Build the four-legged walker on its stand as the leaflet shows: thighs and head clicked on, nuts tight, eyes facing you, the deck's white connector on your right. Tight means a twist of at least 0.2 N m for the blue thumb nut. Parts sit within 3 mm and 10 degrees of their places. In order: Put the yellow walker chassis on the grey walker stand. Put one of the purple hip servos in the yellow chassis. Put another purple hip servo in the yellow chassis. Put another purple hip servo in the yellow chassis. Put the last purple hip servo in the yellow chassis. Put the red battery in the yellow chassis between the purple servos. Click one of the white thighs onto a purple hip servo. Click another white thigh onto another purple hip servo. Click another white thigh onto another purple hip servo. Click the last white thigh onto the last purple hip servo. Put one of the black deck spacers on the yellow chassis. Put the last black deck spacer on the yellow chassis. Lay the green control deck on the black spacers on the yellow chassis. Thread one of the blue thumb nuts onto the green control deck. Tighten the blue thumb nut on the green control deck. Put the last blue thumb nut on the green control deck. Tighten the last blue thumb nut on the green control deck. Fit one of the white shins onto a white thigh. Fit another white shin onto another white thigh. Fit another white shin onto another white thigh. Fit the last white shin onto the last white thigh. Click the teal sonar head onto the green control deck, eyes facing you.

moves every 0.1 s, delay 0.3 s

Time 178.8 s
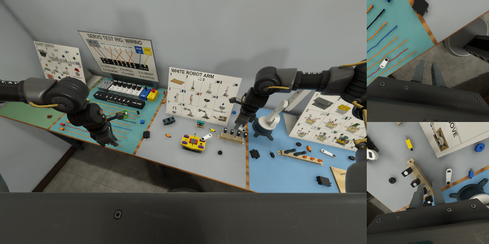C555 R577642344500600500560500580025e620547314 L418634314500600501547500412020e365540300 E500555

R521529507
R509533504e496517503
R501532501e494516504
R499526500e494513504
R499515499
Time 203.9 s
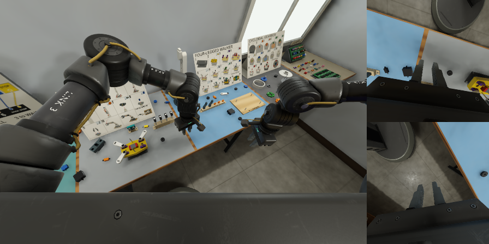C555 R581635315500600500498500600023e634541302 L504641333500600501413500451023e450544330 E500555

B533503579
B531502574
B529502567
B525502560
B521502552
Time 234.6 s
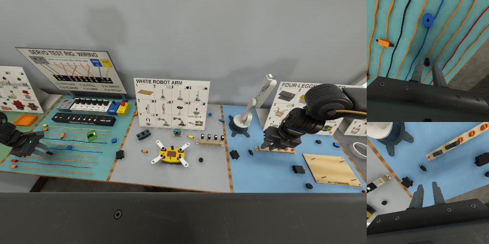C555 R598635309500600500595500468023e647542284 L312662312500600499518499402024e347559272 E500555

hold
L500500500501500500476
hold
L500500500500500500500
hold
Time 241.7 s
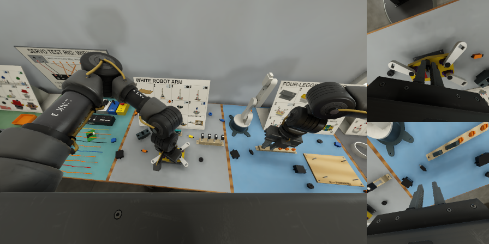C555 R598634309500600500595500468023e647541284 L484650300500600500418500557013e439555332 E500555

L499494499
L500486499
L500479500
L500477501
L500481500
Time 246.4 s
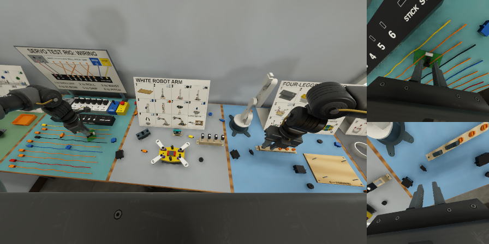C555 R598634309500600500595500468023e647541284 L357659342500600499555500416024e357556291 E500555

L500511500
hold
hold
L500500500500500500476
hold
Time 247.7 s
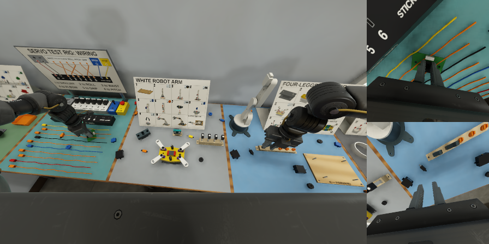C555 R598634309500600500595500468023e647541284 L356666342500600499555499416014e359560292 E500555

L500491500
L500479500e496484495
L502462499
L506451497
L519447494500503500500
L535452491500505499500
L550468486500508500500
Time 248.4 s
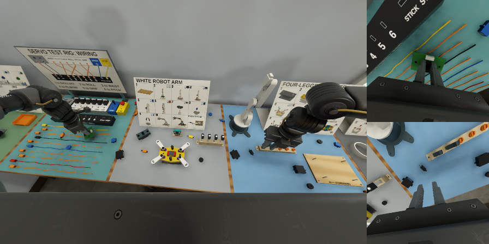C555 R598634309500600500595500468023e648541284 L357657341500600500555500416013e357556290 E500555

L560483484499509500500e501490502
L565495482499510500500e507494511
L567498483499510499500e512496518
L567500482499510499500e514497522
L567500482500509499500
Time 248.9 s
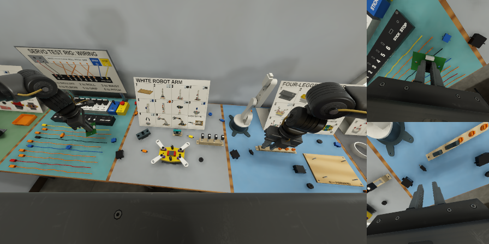C555 R598634309500600500595500468023e647541284 L377639336499600500546501411013e354546286 E500555

L567500481500509499500
L567500481500510499500
L566500482499510499500
L565500482499510500500e543500541
L566500482499510500500e553499543
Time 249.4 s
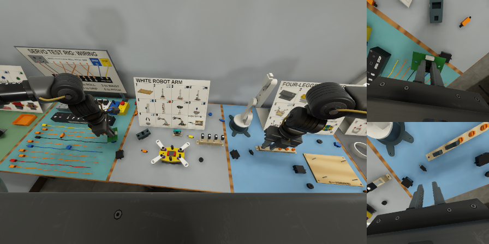C555 R598634309500600500595500468023e647541284 L410640328500600501531501405013e362545297 E500555

L566500482500510500500e556500541
L567499482500510499500e565497538
L565500482500509499500e570490534
L565499483500509500500e576492529
L565500482500510500500e575498523
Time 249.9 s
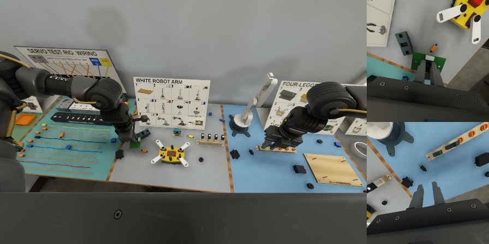C555 R598634309500600500595500468023e647541284 L442639319500600500514500401013e384545317 E500555

L562500482500510500500e572502516
L556499485500508499500
L544500488500506499500
L530499492500504499500
L515500495500503500500
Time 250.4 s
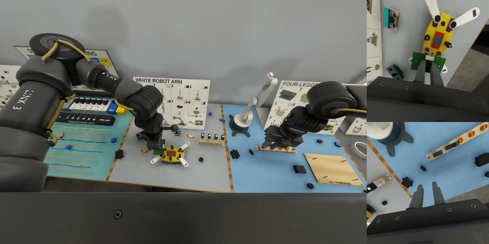C555 R598634309500600500595500468023e647541284 L473639311500600500498500400013e420543330 E500555

hold
L500500500
hold
hold
hold
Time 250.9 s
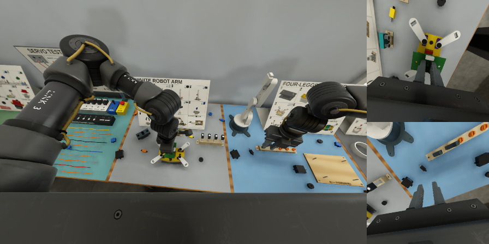C555 R598634309500600500595500468023e647541284 L484639308500600500493500400013e435544332 E500555

hold
L500502500
L500504500
L501506500
L500505500
L500506499
L500506499
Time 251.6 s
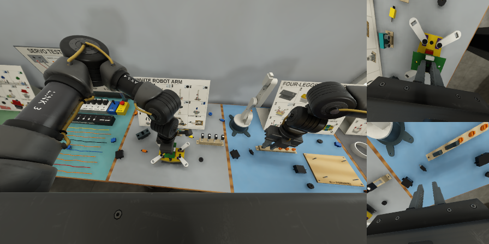C555 R598634309500600500595500468023e647541284 L484640308500600500493500400013e435545332 E500555

L500505500
hold
hold
hold
L500503500
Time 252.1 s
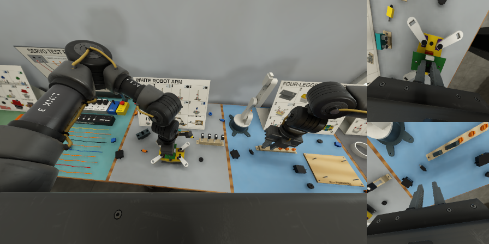C555 R598634309500600500595500468023e647541284 L484643308500600500492500400013e436547332 E500555

L500506500
L500508500
L500506500
L499504500
hold
hold
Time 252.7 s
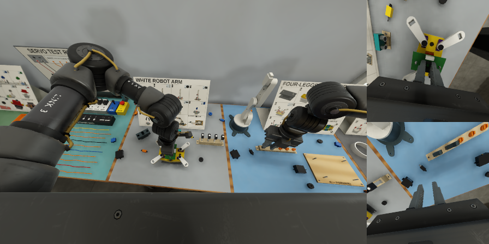C555 R598634309500600500595500468023e647541284 L484645308500600500493500400013e436549332 E500555

hold
L500500500500500500510
L500500500500500500508
hold
hold
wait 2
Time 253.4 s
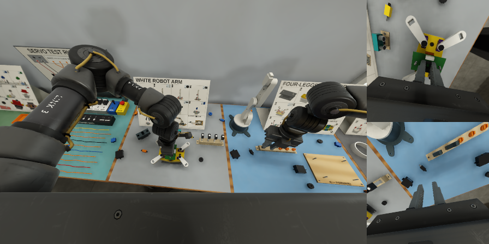C555 R598634309500600500595500468023e647541284 L484645308500600500493500400014e436550332 E500555

L500497500
L500492500
L500488500
L500486500
L500489500
hold
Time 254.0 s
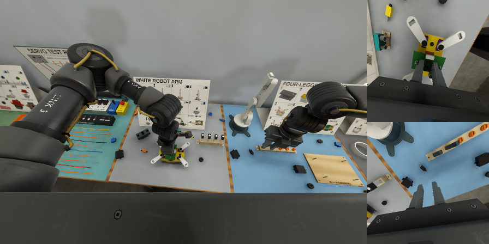C555 R598634309500600500595500468023e647541284 L484644308500600500493500400021e436549332 E500555

hold
hold
L491500500500496500514
L479500501500490500500
L462500503500482500500e461496498
L448501505500475500500
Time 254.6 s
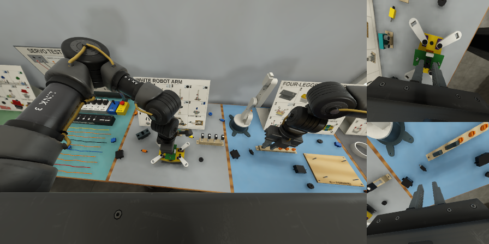C555 R598634309500600500595500468023e647541284 L484640308500600500493500400021e435546332 E500555

L438501506500470500500
L433501506500468500500
L432501506500467500500
L432501505500467500500e425497468
L433501505500467500500
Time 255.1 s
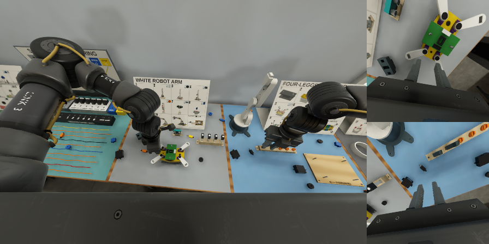C555 R598634309500600500595500468023e647541284 L465640309500600500525500403035e415545329 E500555

L433501506500467500500
L432501506500467500500
L432501506500467500500
L432501506500467501500
L432501506500467501500
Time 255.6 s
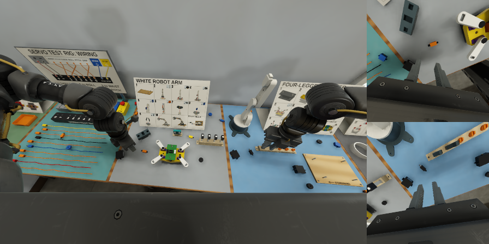C555 R598635309500600500595500468023e647542284 L432642312501600500573500431035e378545312 E500555

L433500506500467501500e466498449
L433501506500467500500
L434501507500467500500
L432501507500467500500
L433501506500467501500
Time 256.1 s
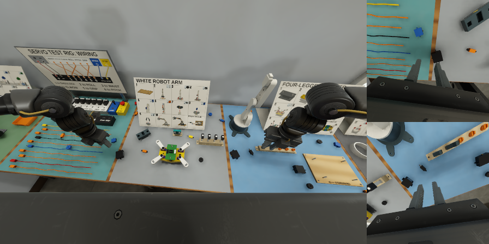C555 R598634309500600500595500468023e647541284 L399642315500600500598500482035e353546285 E500555

L432501506500467501500
L432501506500467501500
L433502507500467501500e498500491
L438510506500469501500
L447518506500474501500
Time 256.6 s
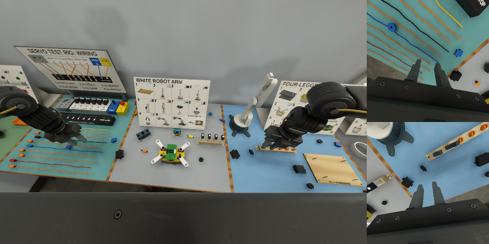C555 R598634309500600500595500468023e648541284 L366642318501600500593499537035e345548267 E500555

L462528504500482501500
L476532504500488501500
L489532502
L496527501501498501500
L500516501
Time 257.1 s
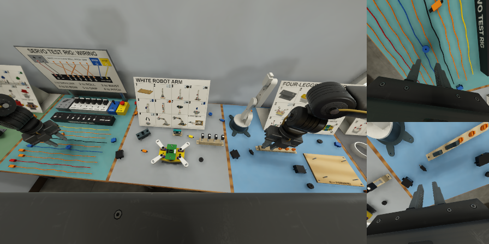C555 R598634309500600500595500468023e648541284 L338648320501600500565500576035e345550267 E500555

hold
L501500500500500500500
hold
hold
hold
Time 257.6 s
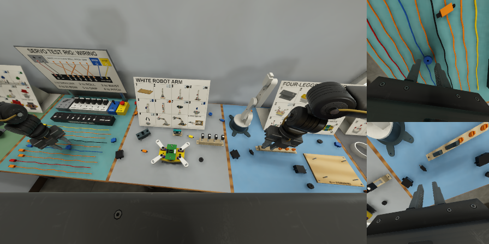C555 R598634309500600500595500468023e648541284 L334659321500600500561500579035e347554271 E500555

L500500500
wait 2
L499505501
L498511501
L498514501
L499514501
hold
L500503500
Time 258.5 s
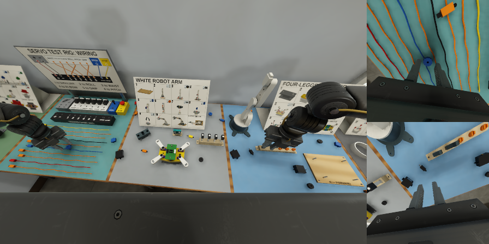C555 R598634309500600500595500468023e647541284 L334662321500600500561500579035e347555272 E500555

hold
L500500500500500500465
hold
hold
hold
hold
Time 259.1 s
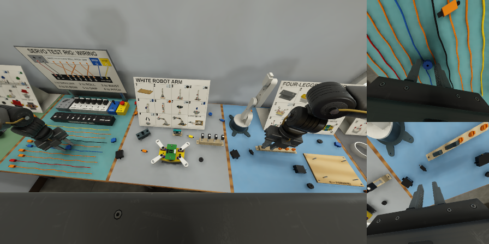C555 R598634309500600500595500468023e647541284 L334665321500600500561500579033e348557274 E500555

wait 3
L500491500
L500480500
L501464499
L505453498500502500500
L518448497500507500500
L531452495499512500500
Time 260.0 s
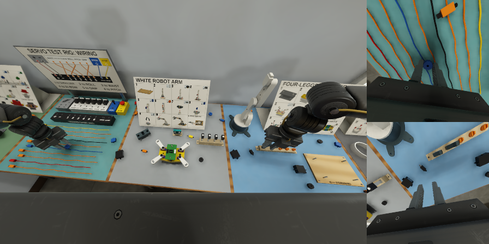C555 R598634309500600500595500468023e648541284 L334661321500600500561500579024e347556272 E500555

L547466494499518500500
L557481492499522500500
L563493491499525500500
L565498490499525499500e503496509
L566500490499526499500e505495517
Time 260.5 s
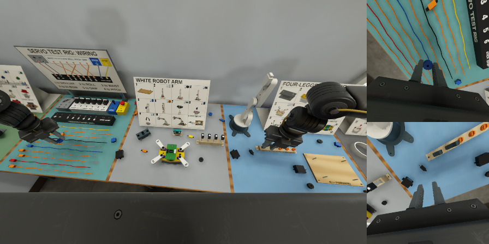C555 R598634309500600500595500468023e647541284 L345640320500600501572500570024e344548263 E500555

L567500490500526499500e508495523
L566501490500526499500
L567501490499525499500
L567501490499525499500
L566500491499525499500e526496549
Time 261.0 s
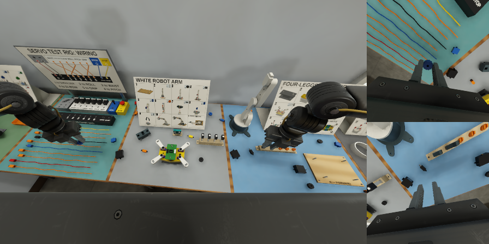C555 R598634309500600500595500468023e647541284 L376637315499600501594501534024e346546268 E500555

L566500491500526499500e533497553
L566500490500526500500e541496558
L566500490500526500500e551499560
L565500490499525500500e561492560
L565499491499525499500e568491555
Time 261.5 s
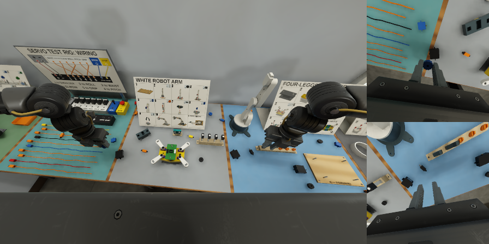C555 R598634309500600500595500468023e648541284 L407638311500600500600500491024e356545290 E500555

L564500490499525499500e573493549
L565500490500525499500e576500542
L564500490500525499500
L565499490500525500500
L564499491500525500500
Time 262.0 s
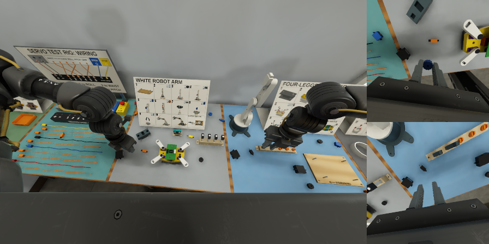C555 R598634309500600500595500468023e647541284 L439638307500600500587500450024e387542318 E500555

L561500491500524500500e576495512
L555500492500521499500e567488505
L542500494500516499500e549490501
L529500495500511499500e532497499
L514500498500506500500
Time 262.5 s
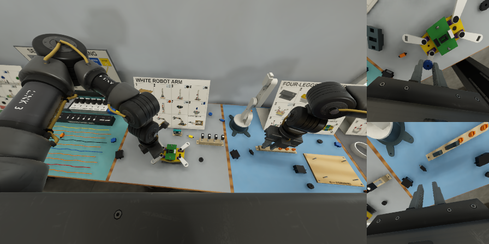C555 R598634309500600500595500468023e647541284 L471638302499600500558500419024e425543331 E500555

hold
hold
hold
hold
hold
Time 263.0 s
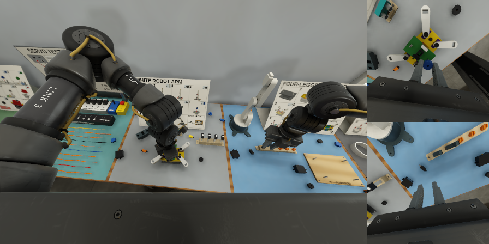C555 R598634309500600500595500468023e647541284 L484637300500600500543500410024e441540331 E500555

hold
L500502499
L500505499
L500506500
L500505500
L500505500
L500507500
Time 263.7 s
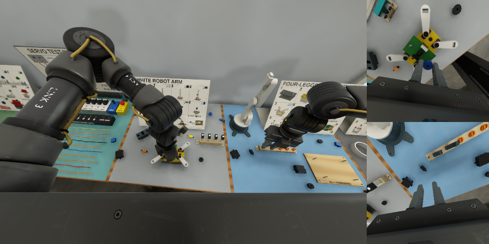C555 R598634309500600500595500468023e647541284 L484638300500600500543500410024e441541331 E500555

L500508500
L500508500
L500505500
hold
hold
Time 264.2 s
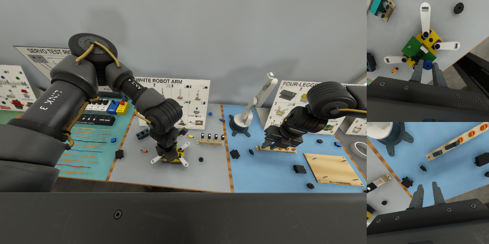C555 R598634309500600500595500468023e647541284 L484642300500600500543500410024e441544331 E500555

L500501500500512499500
L500501500500526499500
L500501500500543500500
L500501500500554500500e501499500
L500501500500561500500
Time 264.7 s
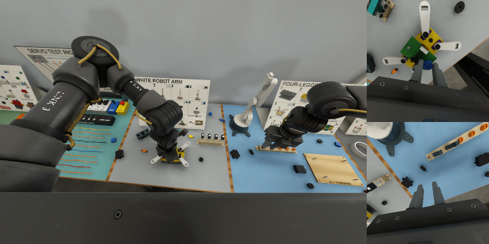C555 R598634309500600500595500468023e647541284 L484643300500600500539500408024e441545332 E500555

L500501500500563500500e501497500
L500501500500563500500
L500501500500562500500
L500501500500562500500e501498500
L500501500500563500500
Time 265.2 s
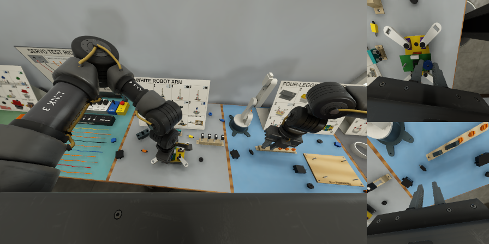C555 R598634309500600500595500468023e647541284 L484643300500600500454500411024e441545332 E500555

L500502500500563500500
L500502500500563500500e501499500
L500502500500562500500
L500502500500563500500
L500502500500563500500e502497500
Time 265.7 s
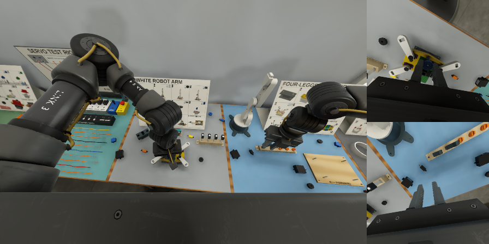C555 R598634309500600500595500468023e647541284 L484643300500600500400500497024e441544332 E500555

L500502501500563500500
L500502501500563500500
L500502501500563500500
L500502500500563500500
L500502500500563500500e502498500
